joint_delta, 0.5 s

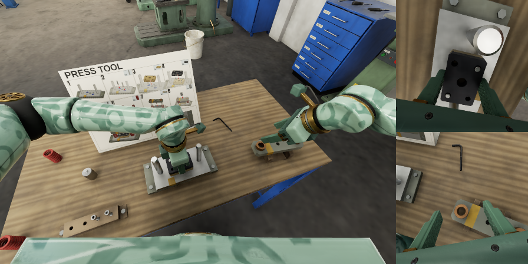R joints 80 73 -91 129 -128 61 -1, 420 -236 142, 36 35 -87, 71 -71 1, 70. L joints 78 25 -98 113 -141 98 -10, 358 63 56, 0 -1 -100, -94 -33 0, 56. Torso joints 383. Base. Head 0 54. Camera 124 0 551, 59 0 -81, 0 -100 0

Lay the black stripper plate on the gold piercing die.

R500500500501500500500500 L514506506519504511506514 B500500500
